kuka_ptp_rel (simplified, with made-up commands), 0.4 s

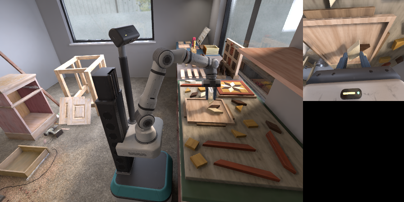R joints -31 15 96 -26 84 124, 494 151 97, 2 -49 -87, 100 6 0, 37. Torso joints 248. Base. Camera 247 -730 630, -15 83 -54, 99 14 -5

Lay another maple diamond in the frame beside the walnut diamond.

PTP_REL {A1 -0.12, A2 -0.39, A3 0.61, A4 0.35, A5 0.30, A6 1.31}
GRIP(27.0)
